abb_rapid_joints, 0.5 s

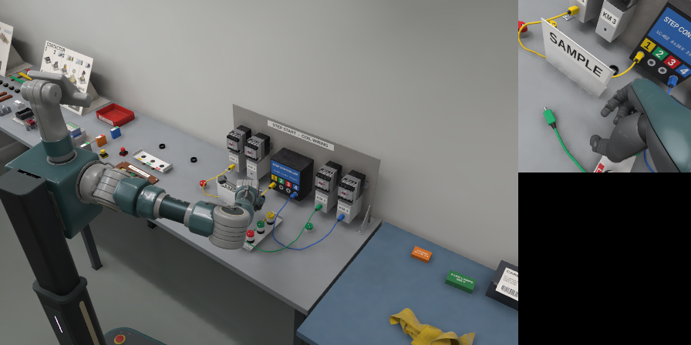R joints 33 86 -57 107 80 -34 26, 459 -345 80, -10 26 -96, 100 3 -9, 18, tips 15 23 124, 15 70 125, 6 44 74, -10 40 66, -22 39 59. Torso joints 724. Base. Camera -674 -985 1255, 71 36 -61, 44 -90 -2
MoveAbsJ [33.5,86.0,-57.3,107.3,79.6,-33.9,26.0], vmax, fine, tool0;
g_MoveTo 18.3;
Set_thumb [15.5,23.5,123.9];
Set_index [15.4,70.1,125.2];
Set_middle [6.5,43.5,74.4];
Set_ring [-9.7,40.3,65.7];
Set_little [-21.5,39.4,59.4];
Set_torso [724.1];
Set_base [0.0,0.0,0.0];

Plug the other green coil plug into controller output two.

MoveAbsJ [24.1,87.0,-59.8,118.0,32.9,-23.6,89.3], vmax, fine, tool0;
g_MoveTo 18.5;
Set_thumb [15.6,23.3,123.9];
Set_index [15.4,70.2,125.2];
Set_ring [-9.8,40.5,65.5];
Set_little [-21.4,39.4,59.5];
Set_base [0.2,-0.1,0.0];
